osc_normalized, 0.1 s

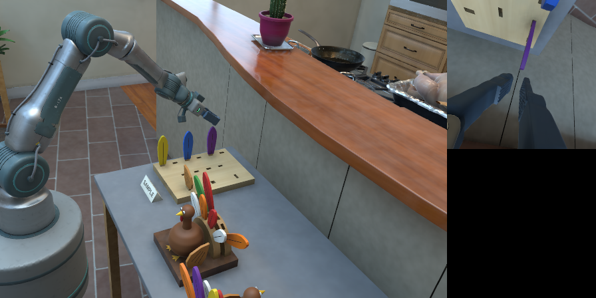R 729 -221 189, 64 -43 -64, 55 83 0, 18. Base. Camera -542 -868 912, 78 36 -52, 47 -88 9

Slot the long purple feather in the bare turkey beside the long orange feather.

[-0.002, 0.001, -0.008, 0.000, 0.000, 0.000, 0.61, 0.000, 0.000, 0.000]
